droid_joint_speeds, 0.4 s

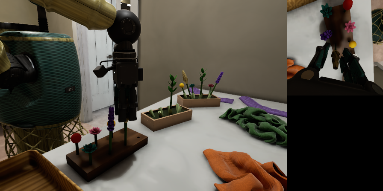R joints 143 37 38 110 -54 -67 0, 685 -212 140, 1 0 -100, -73 69 -1, 41. Torso joints 477. Camera 945 -607 334, -43 85 -29, 89 46 2

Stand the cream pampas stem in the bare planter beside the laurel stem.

[0.00, 0.00, 0.00, 0.00, 0.00, 0.00, 0.00, 0.82, 0.000]
